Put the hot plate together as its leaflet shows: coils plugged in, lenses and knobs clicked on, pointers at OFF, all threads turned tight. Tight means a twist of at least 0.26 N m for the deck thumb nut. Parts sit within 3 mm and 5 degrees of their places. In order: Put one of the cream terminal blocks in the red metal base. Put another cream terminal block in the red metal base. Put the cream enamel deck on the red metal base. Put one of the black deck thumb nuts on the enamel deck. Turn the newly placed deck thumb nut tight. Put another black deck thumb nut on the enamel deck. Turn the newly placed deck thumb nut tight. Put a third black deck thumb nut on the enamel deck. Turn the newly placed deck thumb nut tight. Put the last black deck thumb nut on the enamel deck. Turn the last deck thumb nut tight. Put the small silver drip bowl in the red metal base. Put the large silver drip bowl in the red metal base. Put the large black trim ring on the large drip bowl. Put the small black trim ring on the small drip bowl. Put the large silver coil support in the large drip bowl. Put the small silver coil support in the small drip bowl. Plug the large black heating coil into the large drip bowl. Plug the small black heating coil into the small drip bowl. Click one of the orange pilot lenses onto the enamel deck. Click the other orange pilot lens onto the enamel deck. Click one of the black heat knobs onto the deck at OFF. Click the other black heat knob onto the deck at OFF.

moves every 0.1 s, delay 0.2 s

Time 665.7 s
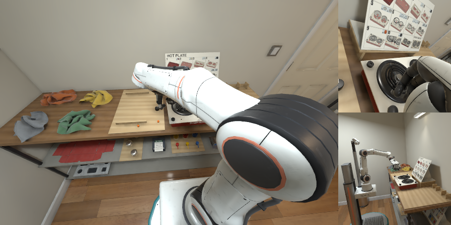C545 R496616382501600501571499571009t524545654i525589657m509562605r486557594l470556584e532531270 E495545

hold
R489496496500505500500
R476494492500511500500
R463494488500515500500
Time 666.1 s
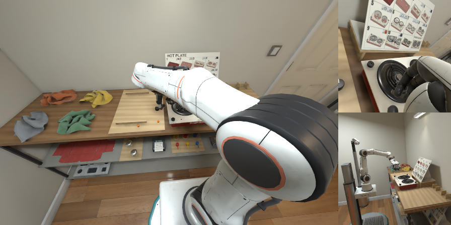C545 R495616382501600501571499570009t524545654i525589657m509562606r486557594l470556584e532531270 E495545

R454495485499518500500
R450498484499519500500
R448501484499519501500
R448504484499519501500
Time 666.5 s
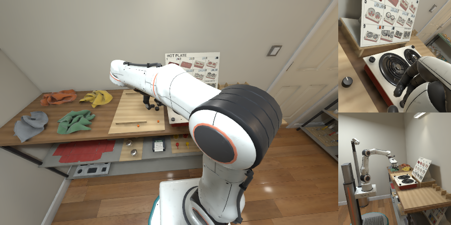C545 R478614376501600501586498551009t524545654i525589657m509562606r486557594l470556584e523533278 E495545

R452509484499518501500
R459524486499515501500
R468538490499512501500
R478546493499509502500
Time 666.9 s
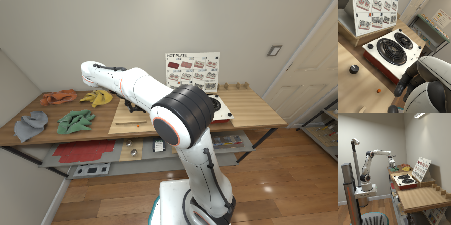C545 R455619369502600501597498523009t524545654i525589657m509562606r486557594l470556584e502542291 E495545

R484548494499508502500
R490539495499506502500
R493527497500503501500
R497513498500501501500
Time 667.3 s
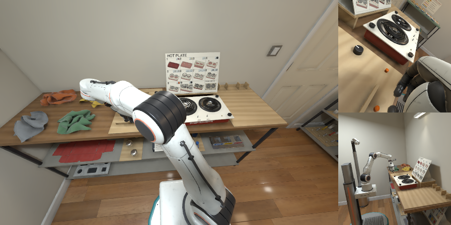C545 R447637367502600500599498511009t524545654i525589657m509562606r486557594l470556584e495548296 E495545

R500504499
hold
hold
R504507504500500501500
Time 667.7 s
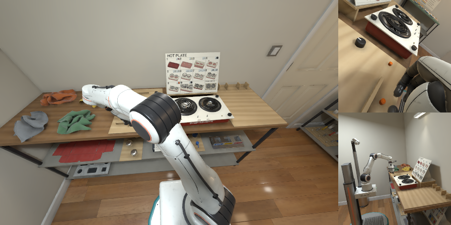C545 R446642366501600500600499509009t524545654i525589657m509562606r486557594l470556584e492551297 E495545

R508514508
R508517506
R504515503
R502515500
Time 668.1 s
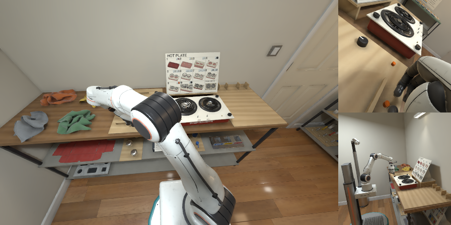C545 R448647369500600500600500509009t524545654i525589657m509562606r486557594l470556584e492551299 E495545

R501514500
R501508499
hold
hold
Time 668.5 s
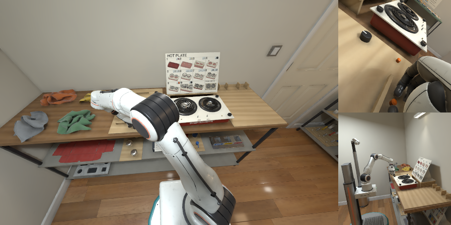C545 R448653369500600500600500509009t524545654i525589656m509562606r486557594l470556584e491553300 E495545

Rt500502500i500497500
Rt500504500i500495500
Rt500504500i500495500
Rt500503500i501495500
Rt500503500i501495500
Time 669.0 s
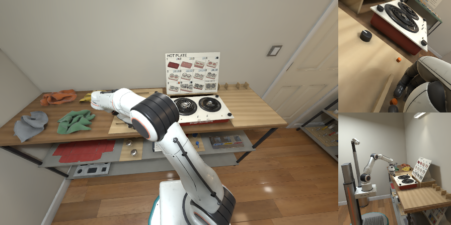C545 R448653369500600500600500509005t524547654i525586657m509562605r486557594l470556584e491552300 E495545

Rt500503500i501495500
Rt500499500i500499500
Rt500501499i500498498m500500498r500500497l500500498
R501499500m500499495r500500496l500500496
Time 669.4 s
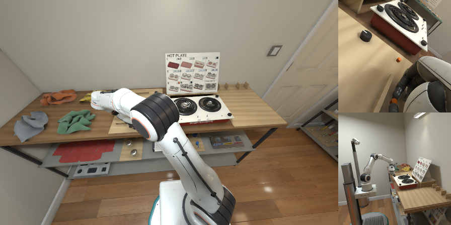C545 R448653369500600500600500509001t524550655i526581657m509562605r486557594l470556584e491552300 E495545

R501495500t500504499i500496499r500500496
R502491499m500500495r500500496l501501496
R503484499t501503499m500500496r500500496l501501497
R507477500m500500496r500501496l501501497
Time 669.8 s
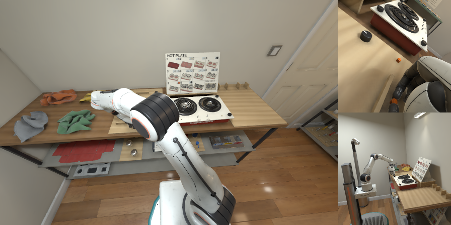C545 R448652369500600500600500509000t524549655i526581657m509561601r486557590l470556581e492552299 E495545

R519470500500497500500m500501497l500501498
R532466501500495500500
R541466501500494500500m500501498r499502498l500501499
R545469501500493500500
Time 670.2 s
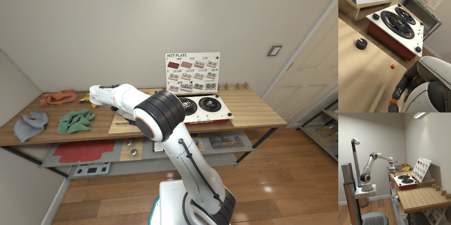C545 R452643369500600500599500511000t525549655i526580657m509561596r486557586l470557577e496548297 E495545

R547474501500493499500
R548478502500494499500
R551483502500493499500
R553488502500493498500
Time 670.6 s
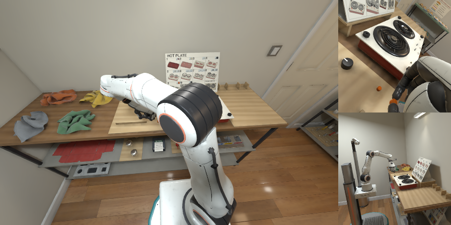C545 R470630370499600500598501522001t525549655i526580657m509562594r486559584l469558576e511538288 E495545

R553493502501494498500
R554497502501493499500
R554499502500493499500
R555499502500494498500
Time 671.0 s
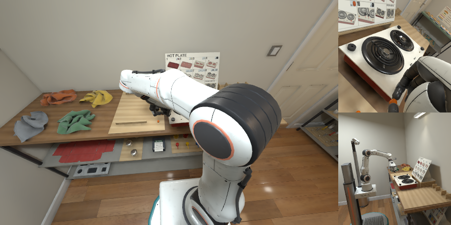C545 R495625371499600500594501533001t525549655i526580657m509562594r486559584l469558576e528532274 E495545

R555499502501494498500
R554499502501493499500
R554500502501493499500
R555500502501494498500
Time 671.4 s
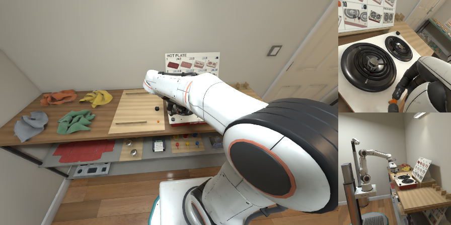C545 R518625372499600499590501543001t525549655i526580657m509562594r486559584l469558576e536531263 E495545

R554499502501494498500
R553500502501493499500
R554501503501493499500
R554502503501494498500
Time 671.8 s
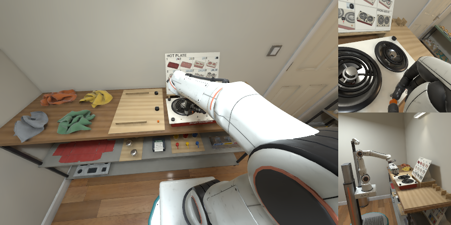C545 R542625374499600499585502552001t525549655i526580657m509562594r486559584l469558576e537531254 E495545

R554503502501493498500
R554504502501493498500
R554506502501493498500
R551507502501493499500
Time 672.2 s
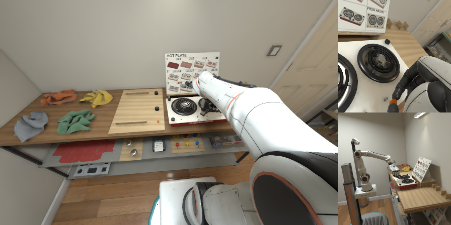C545 R562626375499600499580502561001t525549655i526580657m509562594r486559584l469558576e535532252 E495545

R543507502502494499500
R532505502502495498500
R519503501
R507501500
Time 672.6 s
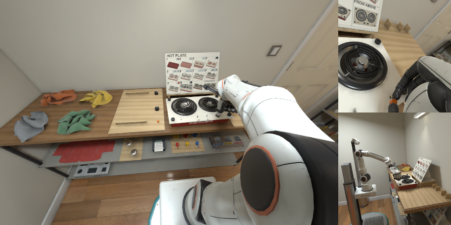C545 R585629376498600499572502570001t525549655i526580657m509562594r486559584l469558576e533531258 E495545

hold
hold
hold
hold
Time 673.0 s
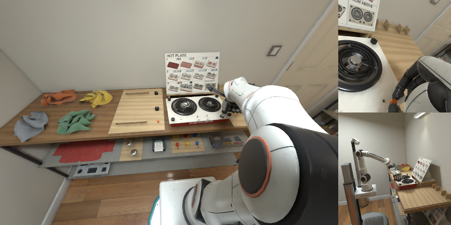C545 R588630376500600500571500571001t525549655i526580657m509562594r486559584l469558576e534531258 E495545

hold
R499500500
hold
hold
hold
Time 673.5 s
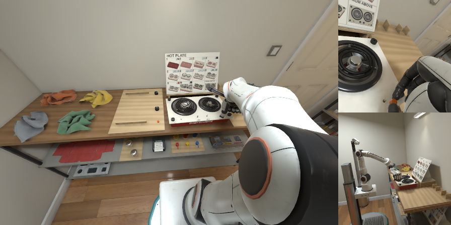C545 R588630376500600500571500570001t525549655i526580657m509562594r486559584l469558576e534531258 E495545

R501505505500499500500
R502510510
R501513509
R500511505
R500508501
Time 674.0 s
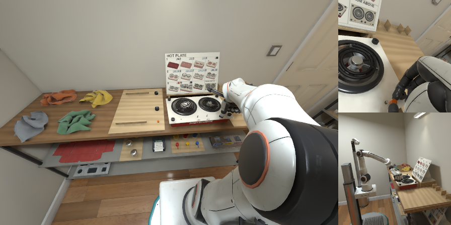C545 R588633379500600500570500571001t525549655i526580657m509562594r486559584l469558576e535531262 E495545

R500504500
R500502499
Rt499503498
R500500499
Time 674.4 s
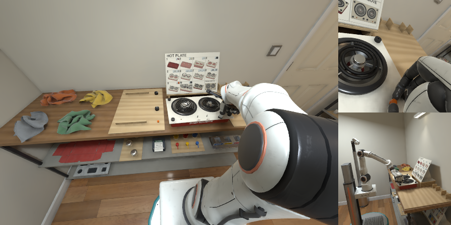C545 R588636380500600500570500571001t525549655i526580657m509562594r486559584l469558576e536531263 E495545

R500500499
R500501499
R501501500
R500502500
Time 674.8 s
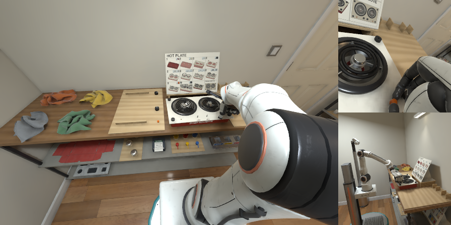C545 R588636380500600500570500571000t524550654i526580657m509562594r486559584l469558576e536531263 E495545

hold
hold
R500500499
hold
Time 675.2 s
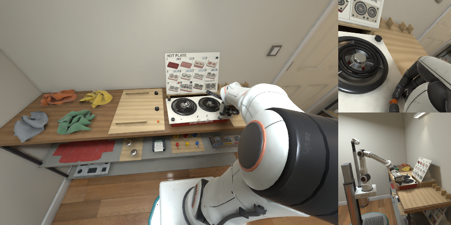C545 R588637380500600500570500571001t524550654i526580657m509562594r486559584l469558576e536531264 E495545

hold
Rt501504499i501496498l501499500
Rt501508497i502492495
Rt502513495i503488493m500501499r500501498l501500499
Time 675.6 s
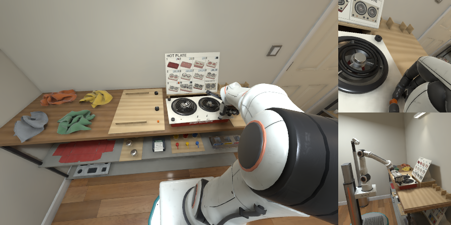C545 R588637380500600500570500571000t524550654i526580657m509562594r486559584l469558576e536531264 E495545

R500500500i502488493m500501497r500501497l500501498
R500502500t502513495i502487494m500501497r500501497l500501497
R500505500m500501497r500501497l500501498
R500507499r500501498
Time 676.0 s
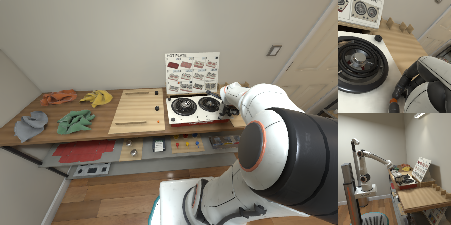C545 R588637380500600500570500571000t524551654i526580656m509563592r486560582l469559574e536531264 E495545

R500508499
hold
hold
R500501499499500500500
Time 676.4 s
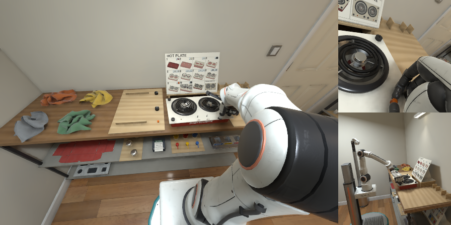C545 R588638380500600501570499571000t524551654i527579656m509564590r486560580l469559573e536531265 E495545

R500495499
hold
R500497500
hold
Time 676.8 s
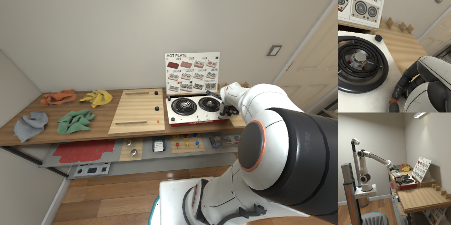C545 R588637380500600500570500571000t524552654i527580657m509564590r486560580l469559573e536531264 E495545

hold
Rt502509496i501490494m500500499
Rt500503498i500496498
Rt500499500i500501500m500500501
Rt500499500m500500501
Rt500498500i500502500
Rt500498500i500502500
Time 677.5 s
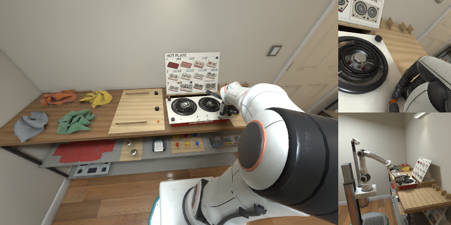C545 R588637380500600500570500571001t524550655i527581658m509564590r486560580l469559573e536531264 E495545

Rt500497500i500503500
Rt500498500i499504499m500499504r500499502l501498503
Rt501500500m500498509r500495505l501497504
Ri499501499m500498511r500498508l501496505
R500498499t500499500i499502500m500500508r500499506l501499507
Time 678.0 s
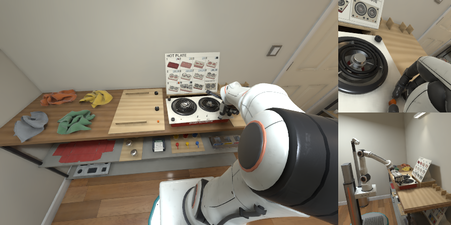C545 R588637380500600500570500571006t524547654i526585657m509563593r486559582l469558574e536531264 E495545

R500488499t500497500i499502500m500499505r500499504l501500505
R496478500500498500500m499500503r500500503l500501504
R479479499500489500500m499500502r500500503l500500503
R460486499500480500500r500500503
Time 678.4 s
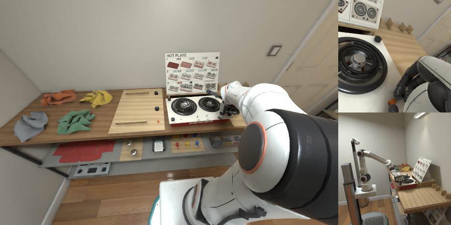C545 R588633380500600500570500571008t524546654i525588657m509561603r486556589l470556582e535531261 E495545

R450493499500476500500m500500501r500500503
R446497499500476501500
R446499499500477501500
R446500499500478502500
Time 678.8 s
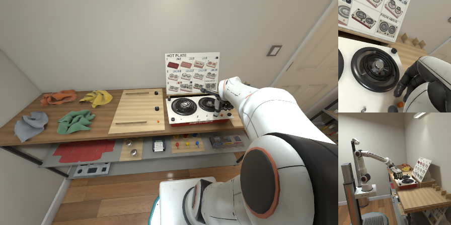C545 R571628380502600500546499589009t524544655i525588657m509561605r486557593l469556584e533532252 E495545

R446500499500478502500
R446500500500478502500
R446500500500478502500
R446501499499478502500
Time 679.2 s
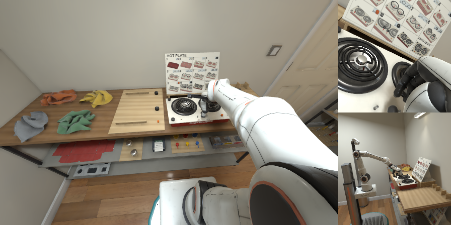C545 R551628379503600500519499598009t524544655i525588657m509561605r486557594l469556584e533532248 E495545

R445500499499478503500
R445500499500478503500
R445500499500478503500
R446501499500478503500
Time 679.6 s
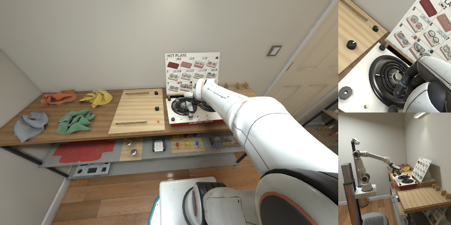C545 R527628379503600500486500599009t524544655i525588657m509561605r486557594l469556584e536532249 E495545

R446504499500478502500
R447508499500478502500
R451517499499479502500
R458524499499481503500
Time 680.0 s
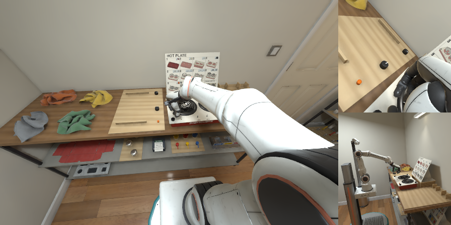C545 R503629379503600501454501589009t524544655i525588657m509561605r486557594l469556584e537531255 E495545

R473528499500486503500
R488525500501492503500
R497516499500497502500
hold
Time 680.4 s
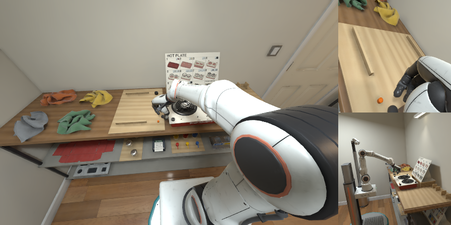C545 R485640379503600500430502572009t524545655i525588657m509561605r486557594l469556584e535531268 E495545

hold
hold
R495508503500500501500
R491516505
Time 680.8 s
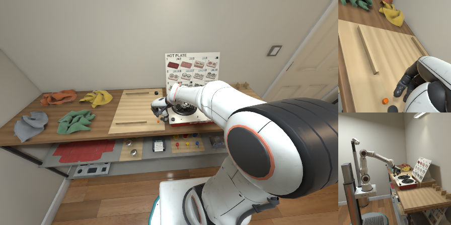C545 R485642379501600500429501571009t524545655i525588657m509561605r486557594l469556584e534531269 E495545

R493519505501500501500
R496517502
R498515500
R500513499
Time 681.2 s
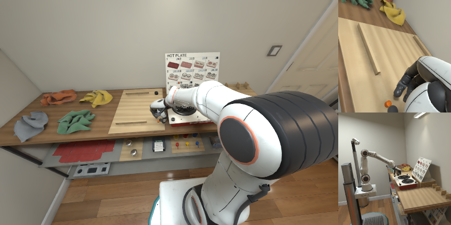C545 R482649381500600501429500571009t524545655i525588657m509561605r486557594l469556584e533532275 E495545

R501508499
hold
hold
Rt500503500i500497500
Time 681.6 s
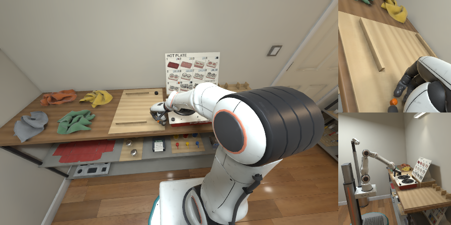C545 R481654380500600501429500571009t524545655i525588657m509561605r486557594l469556584e532532277 E495545

Rt500505500i501495500
Ri501495500
Rt500503500i501495500
Rt500502500i500495500
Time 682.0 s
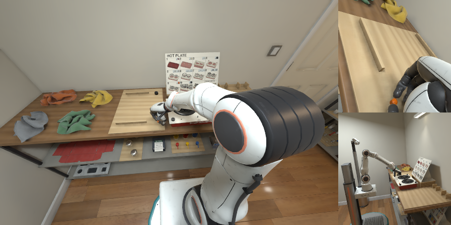C545 R481654380500600501429499571004t525548655i525585657m509561605r486557594l469556584e532532277 E495545

Rt500503500i500495500
Rt500500499i500499499r500500499
Rt500501498i500498498m500500496r500500496l501501496
Rm500500495
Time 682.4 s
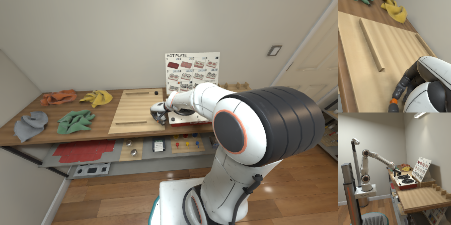C545 R481653380500600501429499571001t524550655i526582657m509561605r486557594l469556584e532532277 E495545

R500496500t500504499i500496499m500500495r500500496l501501496
R501490500m500500495r500500496l500501497
R502481499m500500496r500501496l500501497
R504472499t501503499m500501496l500501497
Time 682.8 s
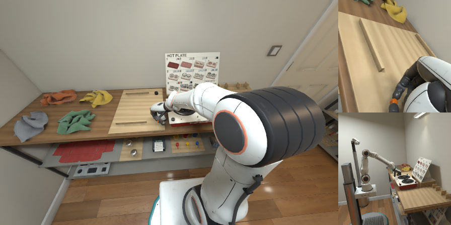C545 R481652380500600501429499571000t524550654i526581657m509562598r486557588l470557579e532532276 E495545

R510461498r499502498
R517453496
R527454494
R537463493
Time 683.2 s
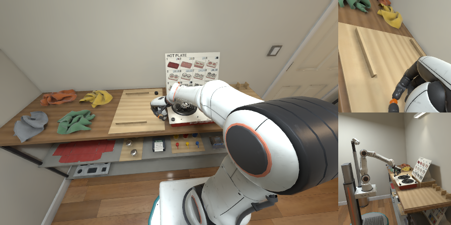C545 R485636380500600502429498571001t524550654i526581657m509563595r486558585l469558576e535531267 E495545

R547478492
R553493490
R554503489
R553507490
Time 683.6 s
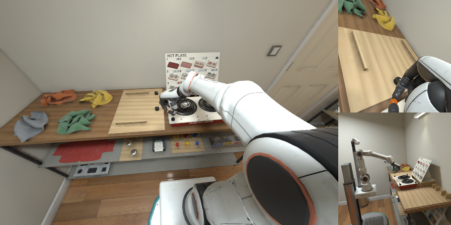C545 R504626376499600502429498571001t524550654i526581657m509563595r486559585l469558576e536531257 E495545

R543510492
R530512494
R516508497
R505503499
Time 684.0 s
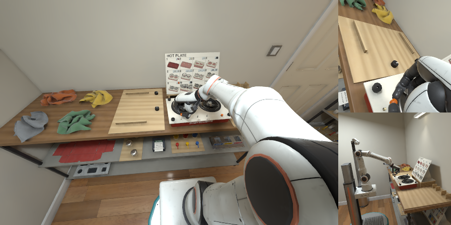C545 R522629373499600502429498571001t524550654i526581657m509563595r486559585l469558576e534531256 E495545

hold
R500500500499500499500
hold
hold
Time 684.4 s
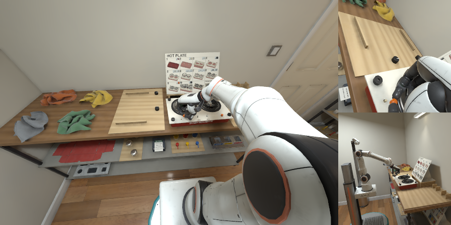C545 R524630372500600501429499571001t524550654i526581657m509563595r486559585l469558576e535531256 E495545

R495505500
R490510501500501499500
R491512501
R496511501
